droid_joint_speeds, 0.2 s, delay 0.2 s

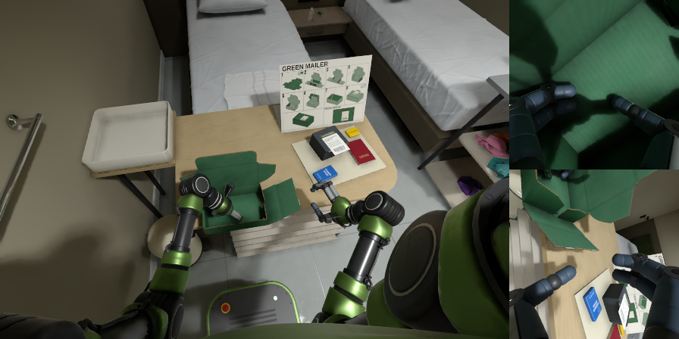R joints 41 -20 124 31 -107 -52, 401 -265 142, 76 50 -42, 52 -8 85, 46, tips 0 -32 129, 12 31 131, -12 31 131. L joints -16 2 92 39 -99 61, 458 30 7, 22 -14 -96, -69 -72 -6, 46, tips 0 32 129, 12 -31 130, -12 -31 131. Torso joints 693. Base. Head -10 58. Camera 96 -11 864, 52 -9 -85, -17 -98 0

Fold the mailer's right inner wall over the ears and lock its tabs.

[-0.19, 0.26, -0.23, 0.57, -0.04, 2.19, 0.63, 0.000, 0.000, 0.000, 0.000, 0.000, 0.000, 0.000, 0.000, 0.000, 0.00, 0.00, 0.00, 0.00, 0.00, 0.00, 0.54, 0.000, 0.000, 0.000, 0.000, 0.000, 0.000, 0.000, 0.000, 0.000, 0.000, 0.000, 0.000, 0.00, 0.00, 0.00]
